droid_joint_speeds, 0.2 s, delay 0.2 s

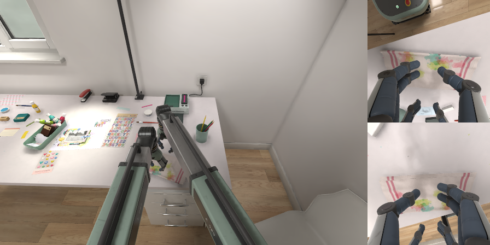R joints -25 87 269 2 -91 133, 657 117 823, -8 0 -100, -32 -95 3, 34, tips 0 -26 146, 12 25 147, -12 25 147. L joints -1 85 60 3 -82 -108, 542 154 822, 6 -5 -100, 32 95 -3, 35, tips 0 27 145, 12 -25 147, -12 -25 147. Torso joints 597. Camera 44 3 1574, 74 2 -67, 3 -100 0

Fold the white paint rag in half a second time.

[-0.04, -0.16, -0.020, -0.07, 0.22, 0.05, 0.73, 0.000, 0.000, 0.000, 0.000, 0.000, 0.000, 0.000, 0.000, 0.000, -0.01, -0.23, 0.027, -0.04, 0.18, -0.05, 0.72, 0.000, 0.000, 0.000, 0.000, 0.000, 0.000, 0.000, 0.000, 0.000, 0.000]
